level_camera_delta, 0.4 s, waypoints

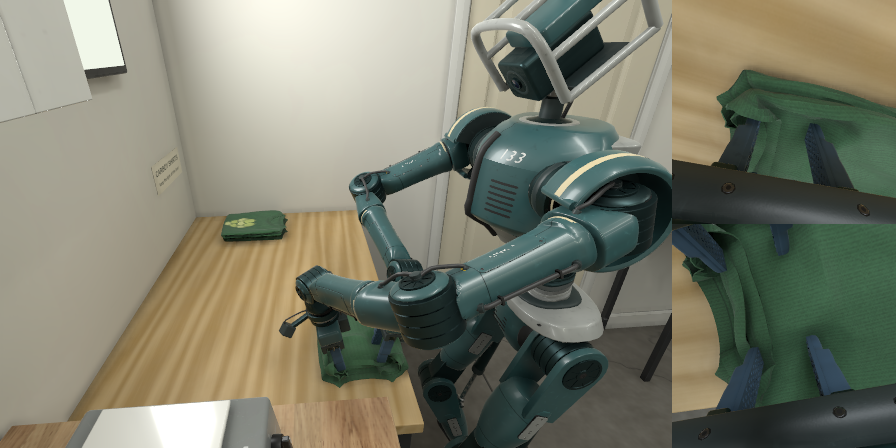R 91 634 635, -23 97 -2, -13 -1 99, 45. L -5 635 613, 22 97 4, -15 0 99, 45. Base. Camera 1458, -1 44 90, 100 2 0

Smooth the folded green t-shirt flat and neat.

R500500494499500500511 L500502494500500500510 B500500500
